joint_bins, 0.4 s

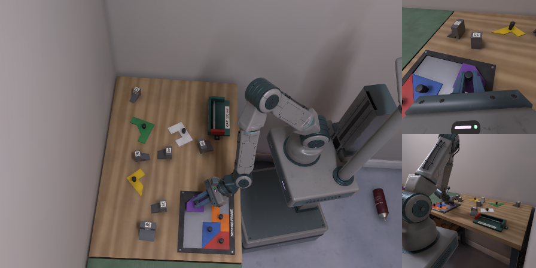R joints 10 40 36 135 30 -49 148, 555 156 37, 78 11 -62, 15 -99 0, 16. Torso joints 525. Base. Camera 767 687 1581, -16 -47 -87, -98 19 8

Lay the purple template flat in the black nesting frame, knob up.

128 130 127 127 126 127 128 1 128 128 128 128
